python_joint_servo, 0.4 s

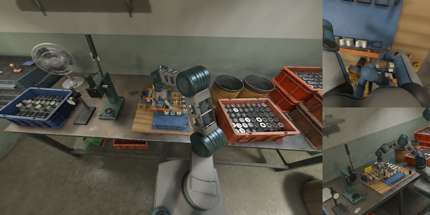R joints 7 -44 30 93 3 58 -18, 562 220 910, -1 -4 -100, 62 79 -4, 84, tips 0 -126 136, 22 0 158, 0 -24 99, -22 0 158. Torso joints 577. Base. Head 4 50. Camera 16 169 1544, 64 5 -77, 8 -100 0
arm.servo_j([0.115, -0.762, 0.522, 1.630, 0.058, 1.019, -0.308])
arm.gripper.move(0.084)
arm.move_thumb(0.000, -0.126, 0.136)
arm.move_index(0.022, 0.000, 0.158)
arm.move_middle(0.000, -0.024, 0.099)
arm.move_ring(-0.022, 0.000, 0.158)
torso.move(0.577)
base.move(0.000, 0.000, 0.000)
head.move(0.078, 0.880)

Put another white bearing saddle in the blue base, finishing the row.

arm.servo_j([-0.019, -0.607, 0.618, 1.464, 0.016, 1.068, 0.233])
arm.gripper.move(0.083)
arm.move_thumb(0.000, -0.127, 0.135)
arm.move_index(0.023, 0.000, 0.157)
arm.move_middle(0.000, -0.023, 0.099)
